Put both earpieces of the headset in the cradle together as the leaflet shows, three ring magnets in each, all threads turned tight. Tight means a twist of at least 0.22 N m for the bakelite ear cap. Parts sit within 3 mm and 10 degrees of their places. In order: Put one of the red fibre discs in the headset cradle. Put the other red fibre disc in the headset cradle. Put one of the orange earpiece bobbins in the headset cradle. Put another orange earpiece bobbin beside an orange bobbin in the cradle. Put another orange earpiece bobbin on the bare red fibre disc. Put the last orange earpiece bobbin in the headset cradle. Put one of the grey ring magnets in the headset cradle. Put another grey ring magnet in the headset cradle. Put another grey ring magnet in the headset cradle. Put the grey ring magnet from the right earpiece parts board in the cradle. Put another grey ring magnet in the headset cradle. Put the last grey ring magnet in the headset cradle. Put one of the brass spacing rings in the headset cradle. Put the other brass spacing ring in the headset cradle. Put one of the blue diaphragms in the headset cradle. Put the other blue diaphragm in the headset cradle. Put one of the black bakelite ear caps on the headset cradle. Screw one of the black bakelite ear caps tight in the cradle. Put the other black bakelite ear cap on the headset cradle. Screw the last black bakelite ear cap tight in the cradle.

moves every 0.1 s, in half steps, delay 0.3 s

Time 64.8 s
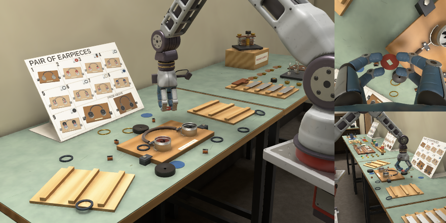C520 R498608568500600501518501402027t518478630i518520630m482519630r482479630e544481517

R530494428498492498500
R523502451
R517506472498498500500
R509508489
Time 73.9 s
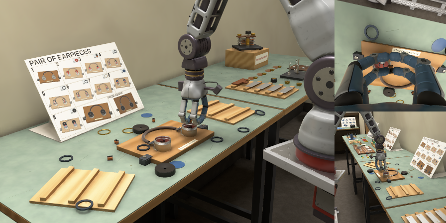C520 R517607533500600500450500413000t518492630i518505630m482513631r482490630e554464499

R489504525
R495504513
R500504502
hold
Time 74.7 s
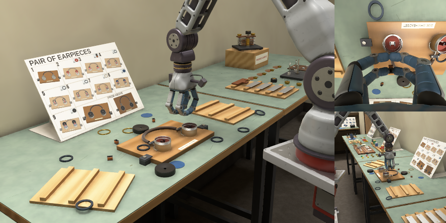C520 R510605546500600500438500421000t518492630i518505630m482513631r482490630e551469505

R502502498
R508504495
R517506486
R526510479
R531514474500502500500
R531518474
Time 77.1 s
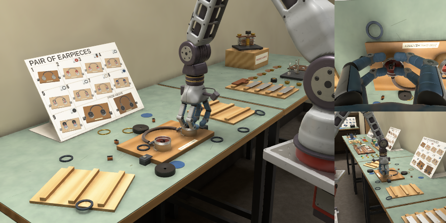C520 R519614539500600500436500423015t518484630i518516630m482515631r482484630e551469506

R496486504500502500500r500494501
R484474522500506500500r500497501
R469468544500514500500r500501500
R453476563500528500500r500502500
R442490577500540500500
R439502583500546500500
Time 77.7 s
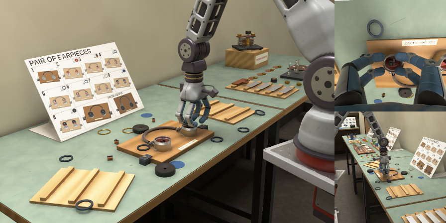C520 R518611541500600500435500424020t518482630i518518630m482518631r482480631e552468505

R439508583500550500500
R438514581500552500500
R440520579502552500500
R442526577502548500500
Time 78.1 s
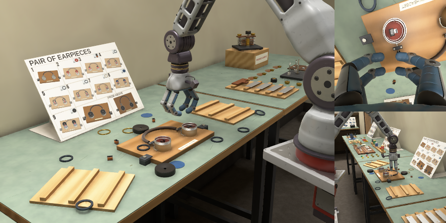C520 R506608557500600500417500444021t518481630i518518630m482518631r482481631e548474511

R446528574502544502500
R453530565502534502500
R461530552500524502500
R474526535500514502500
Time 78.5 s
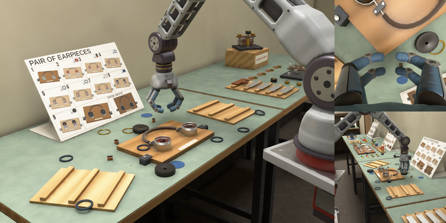C520 R493612574501600500402501479021t518481630i518518630m482518631r482482631e540488521

R484520522
R493512509
R498508502
hold
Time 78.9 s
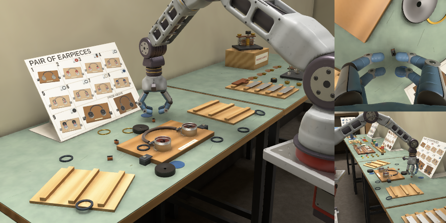C520 R485618585500600499400500499021t518481630i518518630m482518631r482482631e535501528

hold
hold
hold
hold
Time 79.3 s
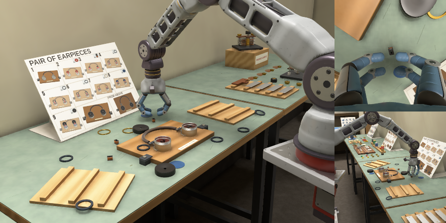C520 R484620587500600500400500499021t518481630i518518630m482518631r482482631e535503529

R498500500
R496502498500496500500
R494506497500484500500
R494508497500474500500
R496514496500474500500
R498518498500480500500
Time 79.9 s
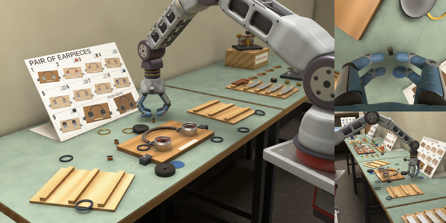C520 R483620586500600500400500496021t518481630i518518630m482518631r482482631e534503529

R498518498
R498512500
R500506500
R500502500
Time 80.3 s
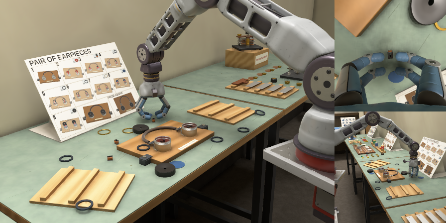C520 R482624586500600500402500479021t518481630i518518630m482518631r482482631e533505530

hold
Rt500502500i500499500m500498500r500502500
Rt500505500i500495500m500495500r500505500
Rr500505500
Rt500504500i500495500m500495500r500505500
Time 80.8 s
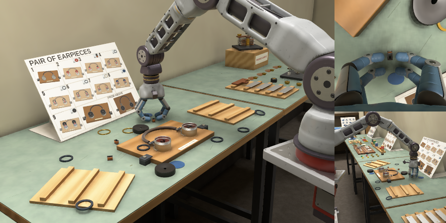C520 R482625586500600500402500479021t518482630i518518630m482518631r482482631e533506530

Rt500503500i500495500m500495500r500505500
Ri500495500m500495500r500505500
Rt500503500i500495500m500495500r500505500
Rt500498500i500501500m500495500r500505500
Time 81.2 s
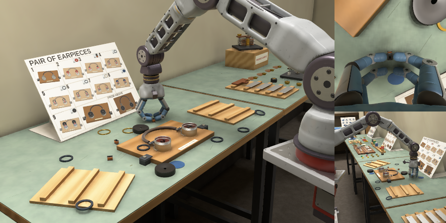C520 R482625586500600500402500480011t518487630i518513630m482513631r482487631e533506530

Rm500495500r500505500
Rt500502499i500496498m500498498r500502498
Rt500504499i500494498m500498498r500503498
Rm500498497r500503497
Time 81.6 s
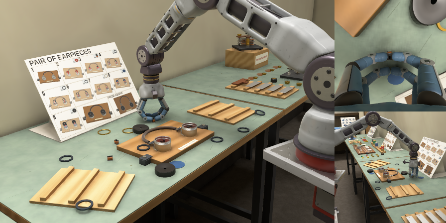C520 R482625586500600500402500480009t518487631i518512631m482507631r482492631e533506530

hold
Ri500495498
hold
hold
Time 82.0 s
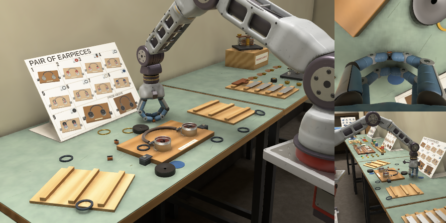C520 R482625586500600500402500480007t518488631i518510631m482507630r482494630e533506530

R502496498
R505488491500498500500
R517474474500492500500
R529462453500486500500
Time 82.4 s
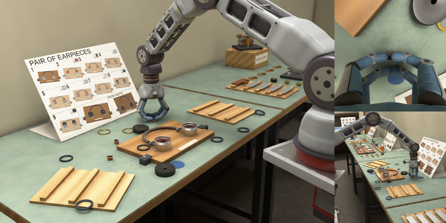C520 R482625586500600500402500480007t518488631i518510631m482507629r482494630e533506530

R539454435500472498500
R546452423500460498500
R549454418500454500500
R551458418500452500500
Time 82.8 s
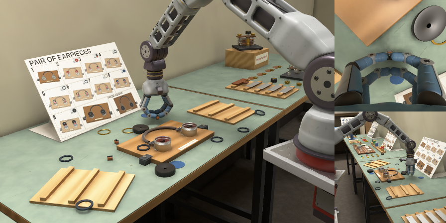C520 R487618578500600500404500472007t518488631i518510631m482507629r482494630e535498526

R550464420498452498500
R548468420498456498500
R545478429498466498500
R538486440500476500500
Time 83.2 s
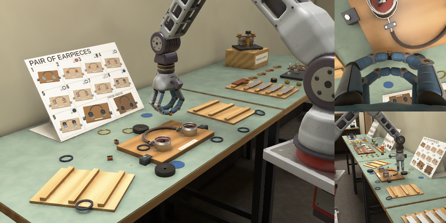C520 R499608559500600501422500437007t518488631i518510631m482507629r482494630e545477512

R528496457500486500500
R519502472
R509506487498498498500
hold
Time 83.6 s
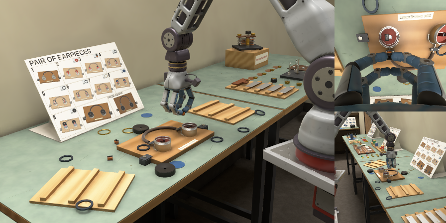C520 R507604545499600501436500423007t518488631i518510631m482507629r482494630e550469504

hold
hold
hold
hold
